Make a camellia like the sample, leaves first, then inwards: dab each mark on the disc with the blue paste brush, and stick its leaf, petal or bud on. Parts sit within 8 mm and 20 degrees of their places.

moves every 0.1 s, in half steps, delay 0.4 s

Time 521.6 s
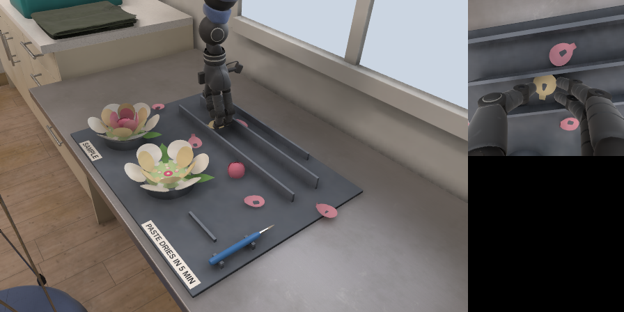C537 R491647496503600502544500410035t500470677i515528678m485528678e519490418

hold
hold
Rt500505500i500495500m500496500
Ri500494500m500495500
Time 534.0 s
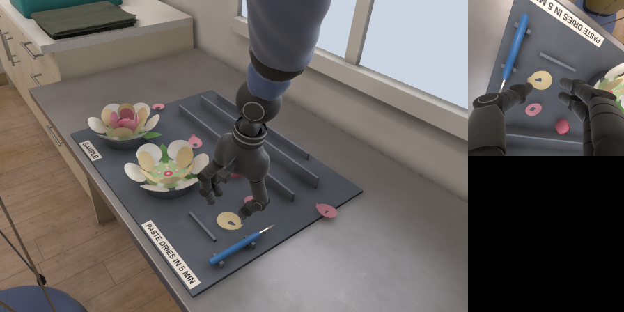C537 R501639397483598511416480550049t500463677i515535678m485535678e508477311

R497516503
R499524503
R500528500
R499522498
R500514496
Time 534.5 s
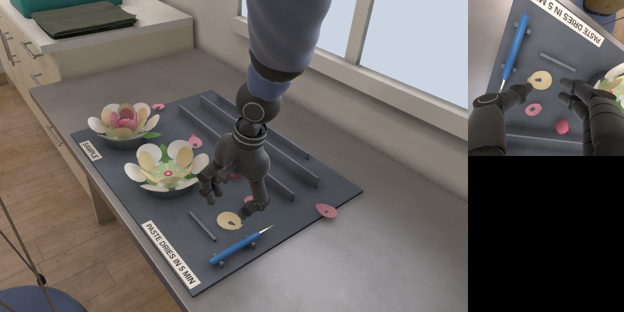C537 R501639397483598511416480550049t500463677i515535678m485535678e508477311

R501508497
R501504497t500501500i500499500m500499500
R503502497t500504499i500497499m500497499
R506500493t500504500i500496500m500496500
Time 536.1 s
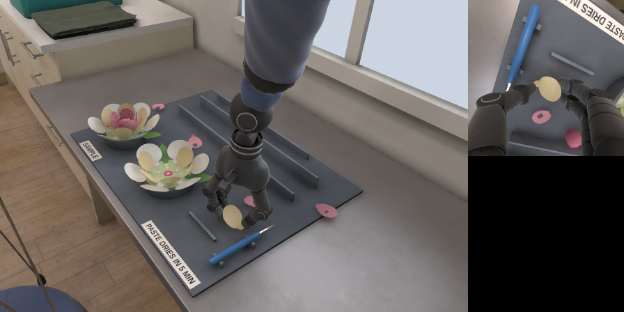C537 R504646395493600504415492551035t500471676i515529677m485529678e511480318

R499486498t500504500i500496500m500495500
R499486498t500505500i500495500m500494500
Rt500505500i500495500m500495500
Ri500495500
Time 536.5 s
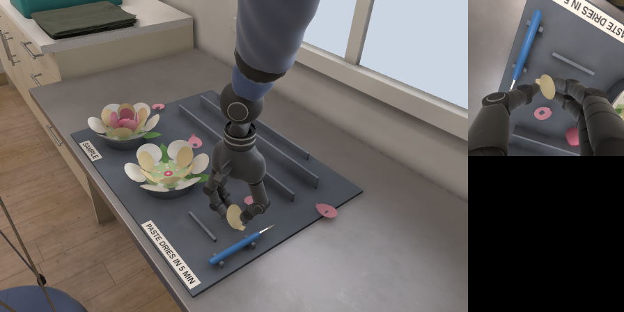C537 R504643395499600501414499551023t500477676i515522678m485522678e511480318

Rt500501499i500498499m500498499
Rt500503499i500497499m500496499
Rt500504500i500495500m500494500
Rt500503501i500496501m500496500
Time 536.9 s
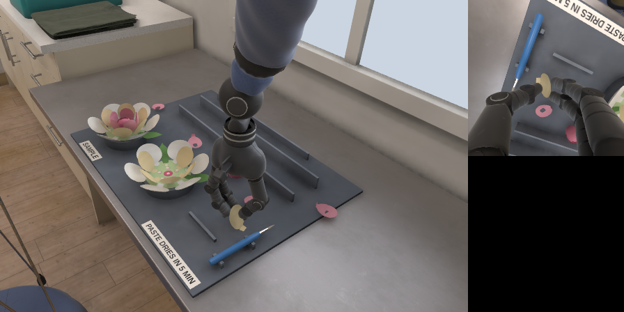C537 R505641395500600500414500551010t500483676i515516678m485516678e510479316

Rt500503501i500496500m500496500
Rt500504500i500496500m500497500
Rt500502499i500498499m500497499
hold
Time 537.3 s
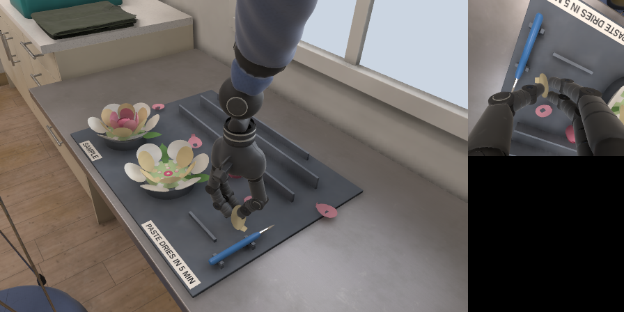C537 R505641395500600500414500551002t500487676i515512678m485511678e510479316

Rt500503499i500497499m500496499
R498494501t500504499
R496492502
R496488500
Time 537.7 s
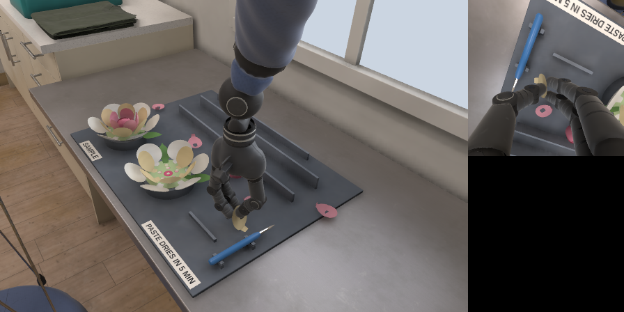C537 R505641395500600500414500551000t500489677i515509678m485508679e510479316

R497484499
R497478499
R498472501
R498466501
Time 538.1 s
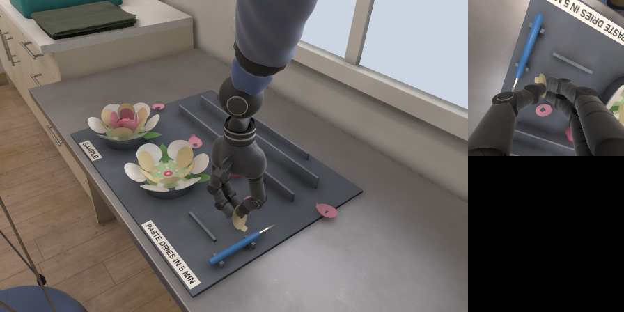C537 R505641395500600500414500551000t500489677i515509678m485507678e510479316

R497464499
R497474499
hold
hold
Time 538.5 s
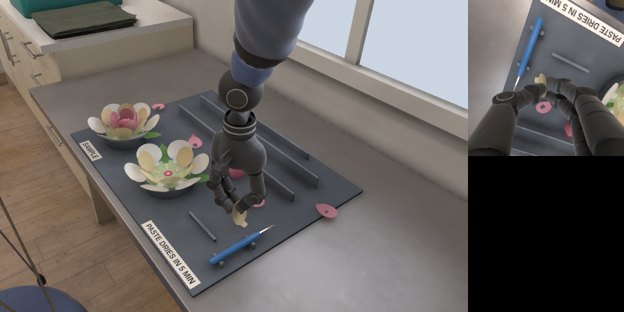C537 R505637395500600500414500551000t500489677i515509678m485507679e509478314

hold
hold
R486478512497506499500
R470458527496512500500
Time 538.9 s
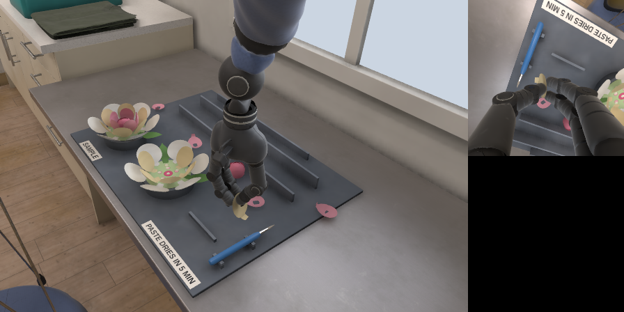C537 R505632395500600500414500551000t500489677i515509678m485507679e508476311

R452454552493520499500
R437462569492526497500
R428472577490528496500
R429478579490530496500
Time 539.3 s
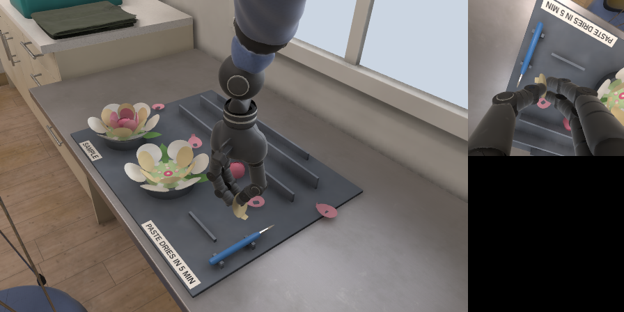C537 R505632395500600500414500552000t500489677i515509678m485507679e508476312

R429486579490530496500e545528626
R430492576490530496500e540526635
R426496578491532495500e531530645
R424502579491532493500e524536650
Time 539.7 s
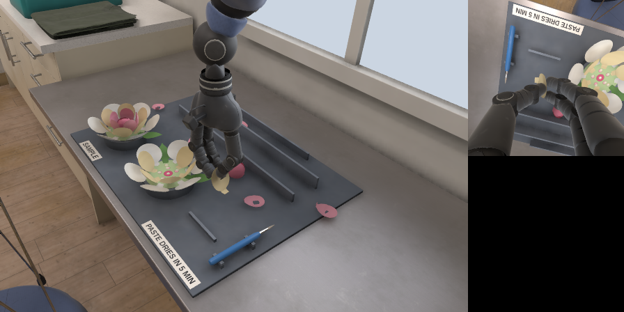C537 R492623409502600494425505566000t500489677i515509678m485507679e514480325

R426508578491532493500e513540654
R428514577491530493500e503536656
R435526568491526493500e498522650
R445534557493522494500e492504639
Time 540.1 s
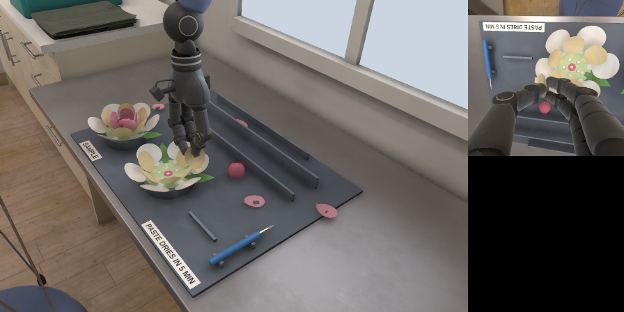C537 R480621423503599488440512579000t500489677i515509678m485507679e522486354

R465534536496516495500e491492601
R482530518e492498555
R491522506500504500500e496506517
R496510500
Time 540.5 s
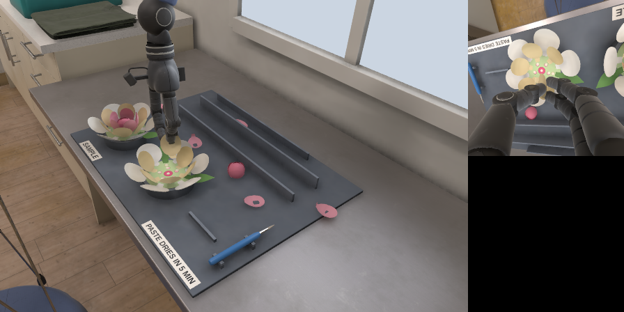C537 R463625441506598479462521590000t500489677i515509678m485507679e523493389

hold
hold
hold
R496498502
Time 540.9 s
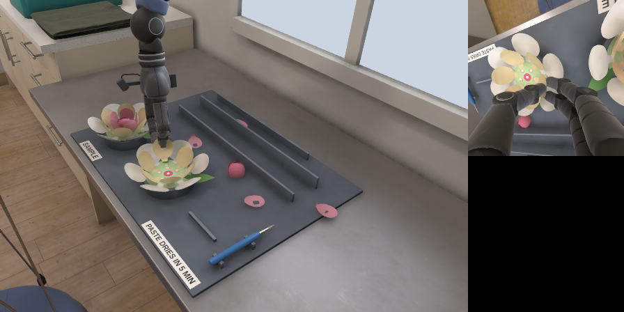C537 R459632446506597477469524592000t500489677i515509678m485507679e521493405

hold
R500502500501502497500i500498499m500497498
R504506500501504497500t500503499
R504510500501502497500
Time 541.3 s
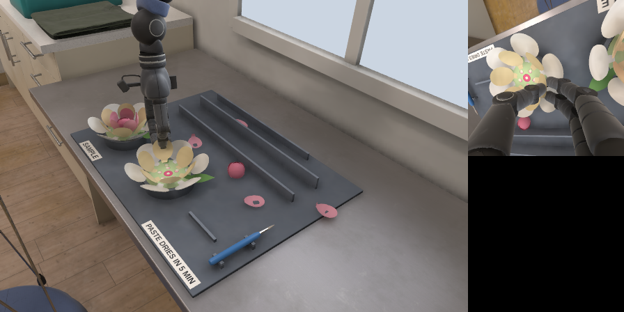C537 R459633446506597477470524592000t500489677i515509678m485507679e521493405

R500508500
R496506500
hold
R497500499
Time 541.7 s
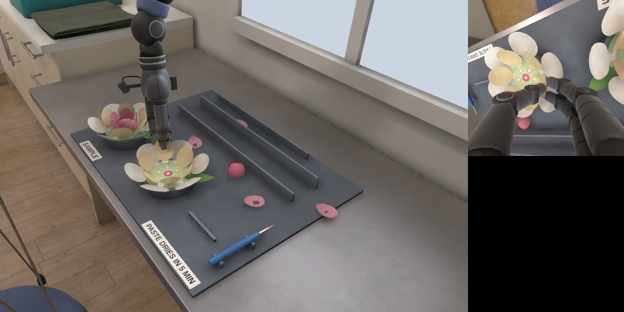C537 R459634446507597477471524593000t500489677i515509678m485507678e521494405

hold
hold
hold
hold
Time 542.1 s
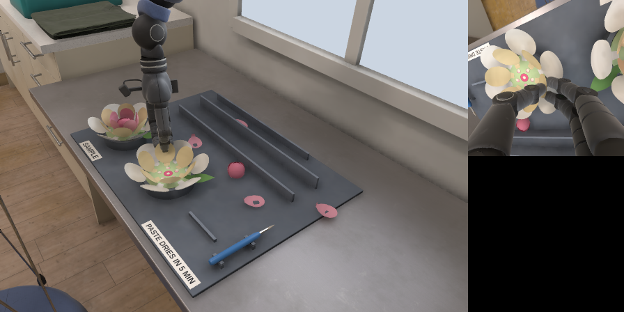C537 R460635446507597477471524593000t500489677i515509678m485507678e521495405

R497498497
hold
hold
R497498499
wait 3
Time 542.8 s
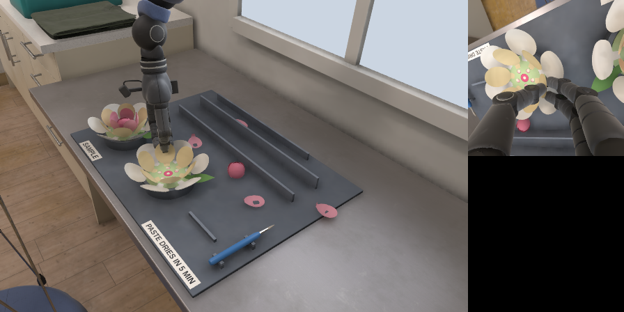C537 R460636446507597477471524593000t500489677i515509678m485507678e521495405

R497496499
hold
Rt500502499i500499500m500498500
Rt500501500m500499500
Rt500499500i500501500m500501500
Rt500498500i500502500m500502500
Rt500496500i500504500m500504500
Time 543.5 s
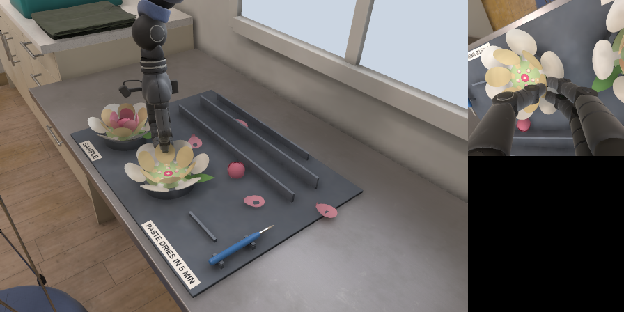C537 R460636446507597477471524593000t500489677i515509678m485507678e521495405

Rt500496500i500504500m500504500
Rm500504500
hold
hold
hold
